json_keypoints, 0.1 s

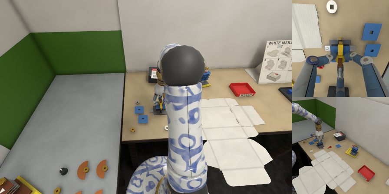R 504 -88 82, 0 0 -100, 65 76 0, 23, tips 0 -20 146, 16 10 145, -17 10 144. Base. Head -15 47. Camera 17 131 690, 66 -17 -73, -26 -97 0
{"arm": {"points": [503.7, -87.7, 202.4, 489.7, -103.8, 82.3, 517.9, -71.2, 82.4], "thumb": [0.0, -19.7, 145.7], "index": [16.1, 10.3, 145.4], "middle": [-17.1, 9.8, 144.2]}, "base": [0.0, 0.0, 0.000], "head": [-0.258, 0.822]}

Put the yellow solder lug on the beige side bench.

{"arm": {"points": [504.9, -87.9, 234.6, 495.4, -98.7, 114.6, 514.4, -76.7, 114.6], "thumb": [0.0, -17.7, 145.5], "index": [14.7, 7.8, 145.4], "middle": [-18.7, 10.4, 145.2]}}
